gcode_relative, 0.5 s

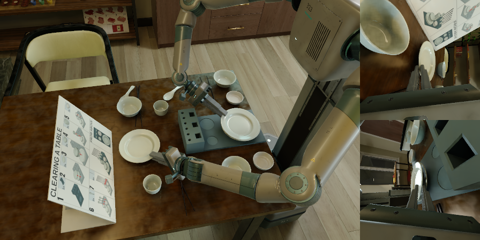R 382 -53 54, -64 65 -42, 29 -30 -91, 12. L 732 70 24, 49 -70 -52, 29 -42 86, 6. Base. Camera 809 712 1039, -18 -61 -77, -97 26 2

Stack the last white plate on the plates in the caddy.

T1 G91 G1 X-1.5 Y-0.2 Z1.3 A-3.8 B-4.1 C0.1 S10.4
T2 G91 G1 X0.0 Y-0.1 Z17.0 A-1.4 B-1.6 C0.0 S0.0
